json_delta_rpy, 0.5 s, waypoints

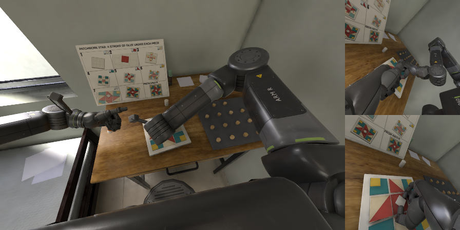R 347 -30 994, 4 7 -100, 87 -49 0, 12, tips 18 28 107, 18 64 108, 6 44 65, -10 42 58, -22 41 53. L 311 132 1109, -71 -69 -17, -71 68 21, 0, tips 54 -100 78, 23 -47 56, 6 -37 54, -12 -35 50, -28 -37 61. Base. Head -10 52. Camera 66 -11 1474, 60 -11 -79, -17 -98 0

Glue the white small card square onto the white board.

{"right": {"position": {"x": -0.1, "y": -0.9, "z": -1.4}, "rotation": {"roll": 0.1, "pitch": 0.0, "yaw": 0.1}, "grip": 0.13, "thumb": {"thumb_x": -0.2, "thumb_y": -1.5, "thumb_z": 0.1}, "index": {"index_x": -0.2, "index_y": 1.6, "index_z": 0.1}, "middle": {"middle_x": 0.0, "middle_y": 0.1, "middle_z": 0.0}, "ring": {"ring_x": -0.2, "ring_y": 0.2, "ring_z": -0.1}, "little": {"little_x": 0.4, "little_y": 0.0, "little_z": -0.1}}, "left": {"position": {"x": -0.1, "y": -0.7, "z": 0.2}, "rotation": {"roll": 0.1, "pitch": 0.0, "yaw": 0.0}, "thumb": {"thumb_x": 0.0, "thumb_y": 0.1, "thumb_z": 0.0}, "index": {"index_x": 0.2, "index_y": -1.9, "index_z": -1.2}, "middle": {"middle_x": -0.3, "middle_y": -4.1, "middle_z": 0.1}, "ring": {"ring_x": -0.4, "ring_y": -2.0, "ring_z": -2.2}, "little": {"little_x": -0.3, "little_y": -1.5, "little_z": -2.4}}, "base": {"forward": 0.2, "left": 0.0, "turn_left": 0.0}, "head": {"pan": 0.1, "tilt": -0.1}}
